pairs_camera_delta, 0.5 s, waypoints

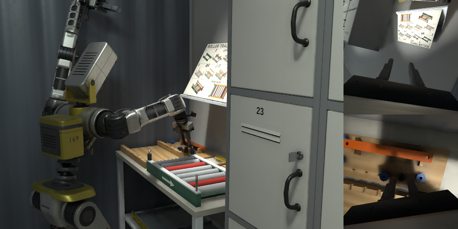R 80 152 2072, 20 91 37, 75 10 -65, 29. L -263 -505 1821, 93 31 -19, 21 -3 98, 41. Camera 551, -1 -99 -16

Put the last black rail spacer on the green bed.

R: position x=+0 y=+38 z=+6 rotation rx=+0.1 ry=+0.1 rz=+0.0 | L: position x=+0 y=+0 z=+0
